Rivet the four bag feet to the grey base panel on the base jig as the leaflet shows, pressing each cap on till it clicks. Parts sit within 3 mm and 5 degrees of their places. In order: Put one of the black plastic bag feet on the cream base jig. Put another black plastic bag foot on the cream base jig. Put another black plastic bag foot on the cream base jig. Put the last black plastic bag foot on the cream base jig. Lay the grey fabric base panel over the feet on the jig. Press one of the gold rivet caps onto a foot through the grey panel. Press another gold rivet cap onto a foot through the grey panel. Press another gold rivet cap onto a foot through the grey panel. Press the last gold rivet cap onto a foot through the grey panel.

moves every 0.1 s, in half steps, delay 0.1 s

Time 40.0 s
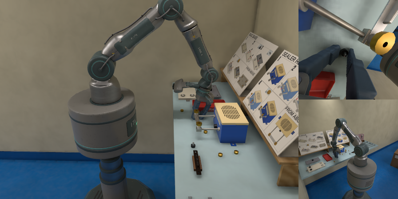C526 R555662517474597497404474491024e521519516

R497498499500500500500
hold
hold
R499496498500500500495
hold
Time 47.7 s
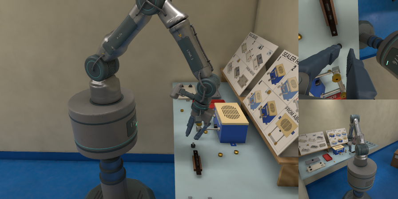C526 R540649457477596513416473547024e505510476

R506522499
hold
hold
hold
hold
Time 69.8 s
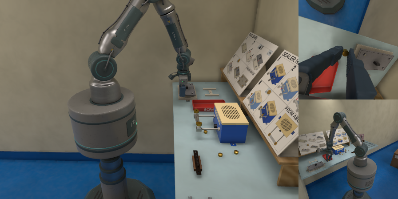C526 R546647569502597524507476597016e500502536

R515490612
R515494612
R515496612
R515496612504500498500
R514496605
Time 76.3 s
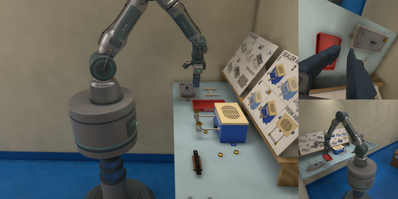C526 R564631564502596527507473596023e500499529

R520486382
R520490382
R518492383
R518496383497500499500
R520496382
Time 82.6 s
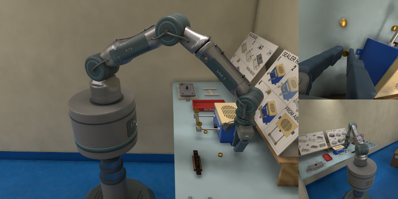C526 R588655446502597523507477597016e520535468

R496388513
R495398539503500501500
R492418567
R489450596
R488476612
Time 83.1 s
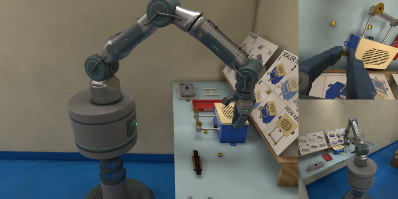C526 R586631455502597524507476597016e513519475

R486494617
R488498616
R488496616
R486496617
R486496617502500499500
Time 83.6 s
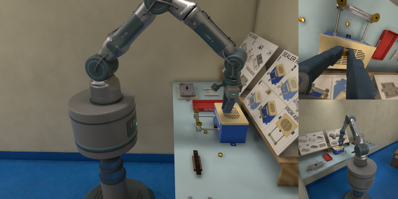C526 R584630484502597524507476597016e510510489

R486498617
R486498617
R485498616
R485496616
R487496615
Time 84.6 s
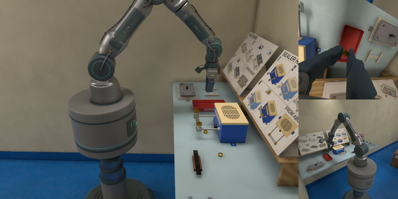C526 R577630542502597524508476597016e506503518

R486506613
R486508613504500498500
R486510613
R486514613
R488516612
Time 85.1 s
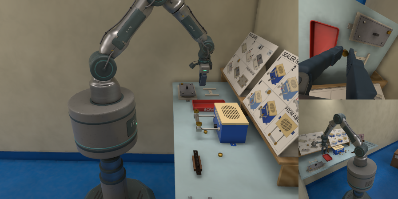C526 R574633571502597525508475596016e506505532

R487520610
R487520610
R487522610
R487522610
R488524607
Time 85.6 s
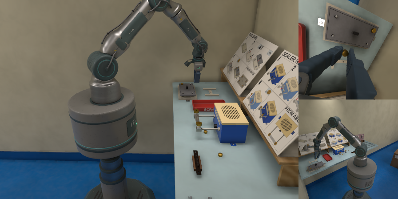C526 R571639600502597525508475596016e507512547

R489520600
R490518586
R491514570
R493518547
R496520527
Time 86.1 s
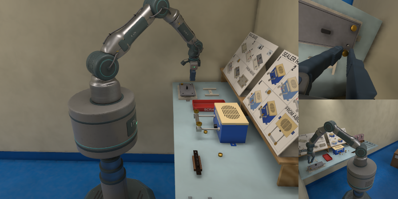C526 R569644621502597526508474596016e507521560

R497516511
R499504503502500499500
hold
hold
R496496497
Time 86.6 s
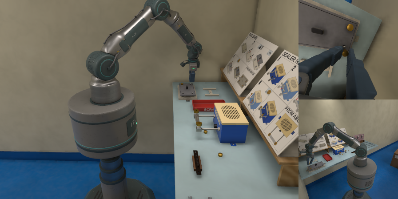C526 R569647624502596527507473596016e508524563

R494502501
R488508504
R487518505
R490524503
R496526500
R499518498
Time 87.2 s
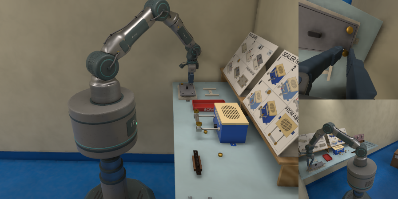C526 R567651625502596526508474596016e508526564

R499508498
hold
R497498499
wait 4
R498496496
R497496495
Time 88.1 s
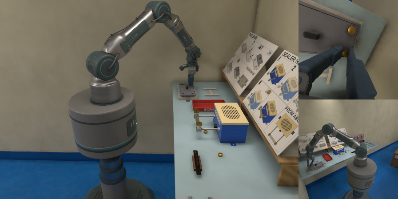C526 R567654625502596526508473596016e509528565

hold
hold
hold
R497504499
R497508499
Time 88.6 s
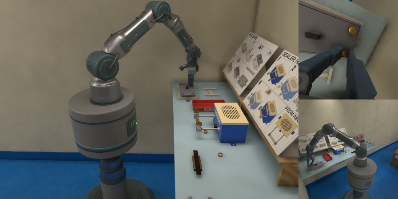C526 R567654625502596527507473596016e509527565

R497512499
R496512497
R496518497
R496522497
R496522497
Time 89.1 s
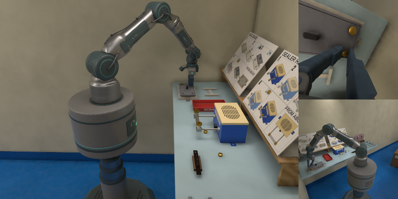C526 R567655625503596527507473596016e510528565

hold
R495506496
R495494496
R495490496
hold
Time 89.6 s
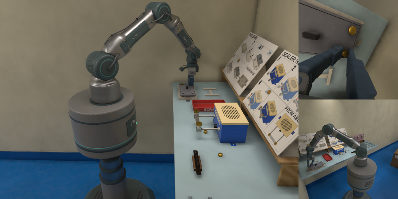C526 R567655625502596527507473596016e510528565

hold
hold
hold
hold
R497496499500500500510
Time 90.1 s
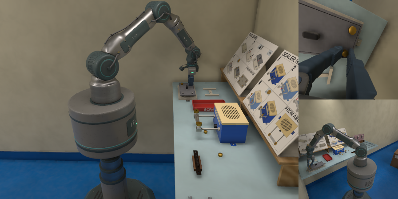C526 R567655625502596527507473596016e509527565

R497496499500500500507
hold
hold
hold
hold
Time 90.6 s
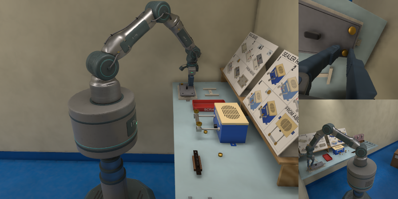C526 R567654625502596527508473596023e509527565

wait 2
R497480495
R495464487500498500500
R490454458500492500500
R484460430500482500500
R479466403500476500500
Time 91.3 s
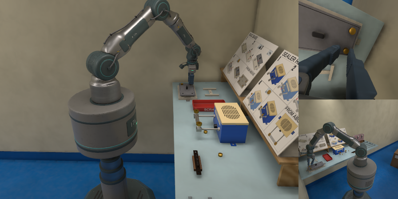C526 R566649622502596527505473596023e508523562

R476470393500472500500
R475472387500472500500
R475472387498472501500
R475472387498472501500
R477472386498472501500
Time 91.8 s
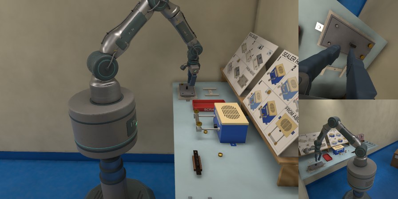C526 R562642596496596527484473595023e506511547

R479476385498472501500
R481478384498472501500
R482480383498472501500
R484482382498472501500
R487484383498472501500
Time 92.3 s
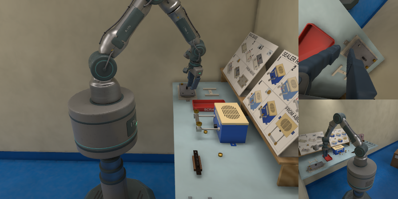C526 R557637568490596525461473588023e503503532

R489488382496472502500
R490490381496472502500
R492492380497472499500
R495494381497472499500
R498496379497472499500
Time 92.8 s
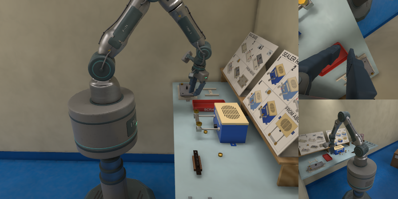C526 R555634539485597521441474577023e502500518

R498498379498472501500
R500498378498472501500
R498498379497472499500
R500498378497472499500
R501498380497472499500
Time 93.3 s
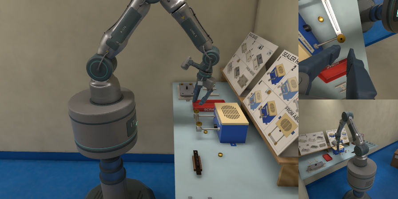C526 R555634509481597517425474560023e504501505

R501498380497472499500
R501498380497472499500
R498498379497472499500
R498500379497472499500
R501500380497472499500
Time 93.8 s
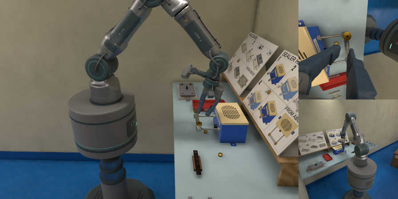C526 R555634480478597512412475541023e505504492

R501500380496472500500
R504502381496470500500
R511512386497468499500
R521530397497468499500
R535554428497468499500
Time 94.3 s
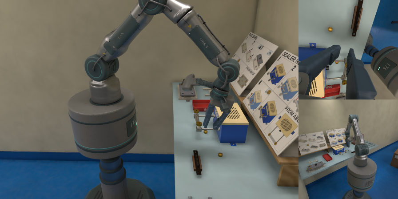C526 R556634453477597506405476520023e507510479

R548572462497470499500
R550574488497476499500
R542566499497480499500
R528550501496486497500
R514538502498490496500
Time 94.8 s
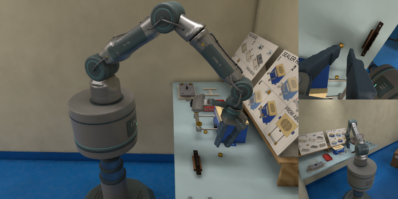C526 R566649440476597500403476497023e517526473

R504520500499494498500
R501508502
hold
hold
hold
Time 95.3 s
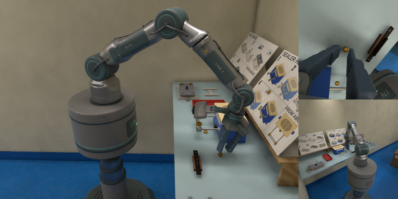C526 R569656440476597498403476490023e520530473

hold
hold
R499498503
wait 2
R489502501500500500497
R480508501
R482518500
R494524501
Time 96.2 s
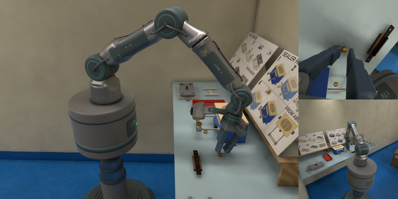C526 R567658440477597498403476490020e519530473

R499528503
R501524502
R499514503
R498504501499500498500
hold
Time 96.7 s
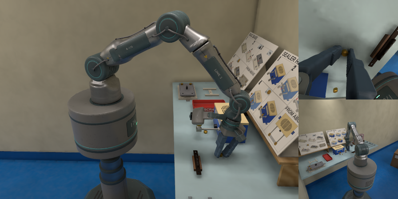C526 R567663440477597498403477490019e521533472

hold
R498502501501500502492
hold
hold
hold
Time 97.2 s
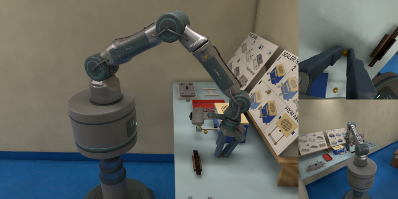C526 R567663440477597498403477490017e521533472

hold
R496502502500500500494
hold
hold
R496484502
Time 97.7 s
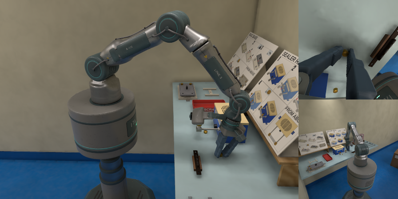C526 R567663440477597498403477490016e521533472

R494462501500498500500
R481432498500494500500
R466414500500492500500
R452402502500488500500
R446402512499486503500
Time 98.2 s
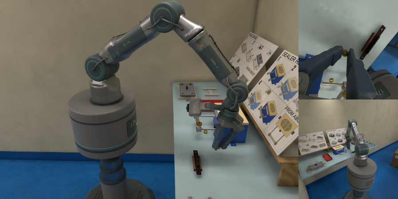C526 R564653440477597497404477487016e516524473

R449418544499484503500
R457442578499484503500
R469468606499484503500
R478486615501486502500
R484498618501488502500
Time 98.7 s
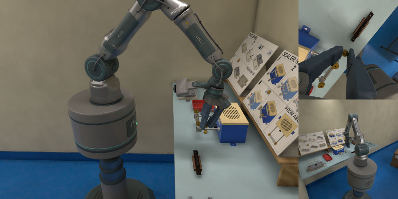C526 R552635455477597493407476474016e504506484

R484500618501488502500
R484498618501488502500
R484498618503486501500
R484498618503486501500
R484498618503488501500
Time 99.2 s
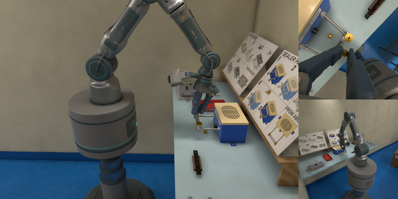C526 R548635485477597490410475463016e502500500

R484498618501488502500
R484498618500488500500
R486500617500486500500
R489500618503486501500
R491504617503488501500
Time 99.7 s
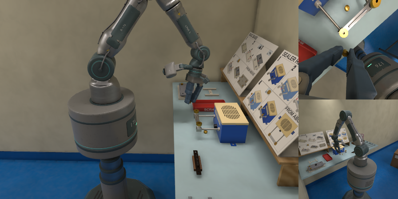C526 R545635514478597486415474454016e500498516

R495506617503488501500
R497508616503488501500
R500510617503486501500
R504514617502486499500
R509516617502488499500
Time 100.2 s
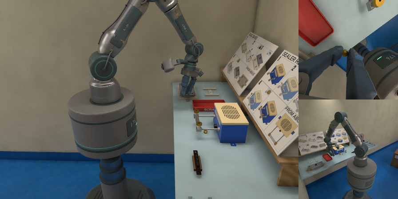C526 R543638543479596484421474444016e500500532

R510518616501488502500
R512520615501488502500
R512520611502488499500
R511518605502488499500
R511514591502490499500
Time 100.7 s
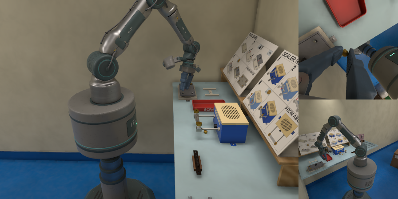C526 R546643572480596481428473436016e503509549

R510514576502490499500
R505518549
R501522529502494499500
R499514512
hold
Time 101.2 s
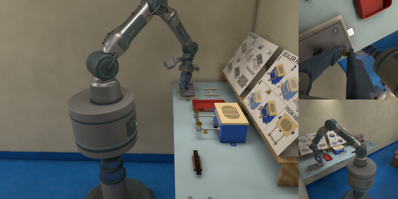C526 R548648586482596480433473431016e505517559

hold
hold
R499498498
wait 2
R498498496
hold
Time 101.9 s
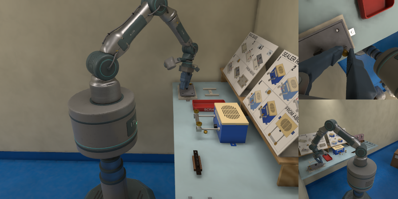C526 R548648587482596481433473431016e505518559

R498498496
hold
hold
R494502492
R491510487
R492520488
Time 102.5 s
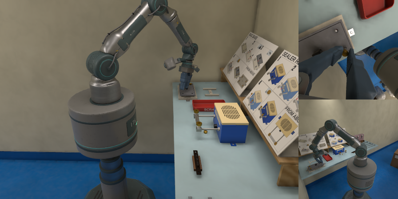C526 R548648586482596481433473431016e505518559

R495526494
R496524497
R499514498
R499504498
hold
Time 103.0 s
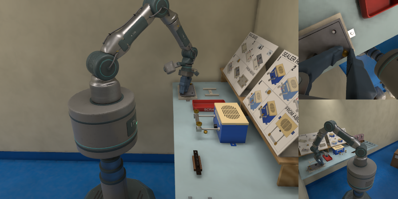C526 R547654584482596480433473431016e507520560

R497498499
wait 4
R497496499
hold
hold
hold
R497502499
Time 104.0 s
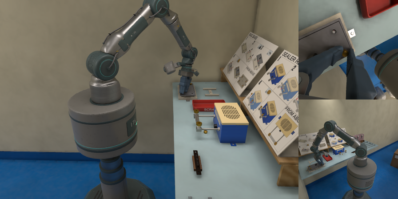C526 R547654585482596481433473431016e507521560

R497508499
R497512499
R497512499
R497518499
R496522497
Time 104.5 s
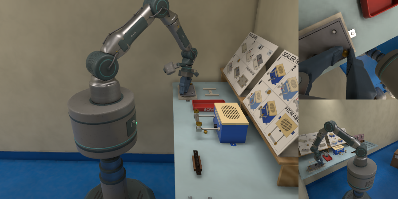C526 R547655585482596481433474431016e508521561

R496522497
R496518497
R496506497
R496494497
R496490497
hold
